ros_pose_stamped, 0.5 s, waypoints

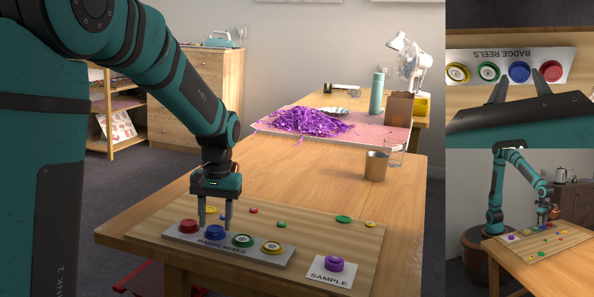R 653 -80 53, 0 0 -100, 0 100 0, 49. Camera -244 -292 508, 94 21 -29, 22 -97 3
pose: {position: {x: 0.6530, y: -0.0802, z: 0.0534}, orientation: {x: 0.000, y: -1.000, z: 0.000, w: 0.001}}
gripper: {position: 0.0488}

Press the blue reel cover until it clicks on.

pose: {position: {x: 0.6534, y: -0.0807, z: 0.0505}, orientation: {x: 0.000, y: -1.000, z: -0.001, w: 0.002}}
gripper: {position: 0.0218}
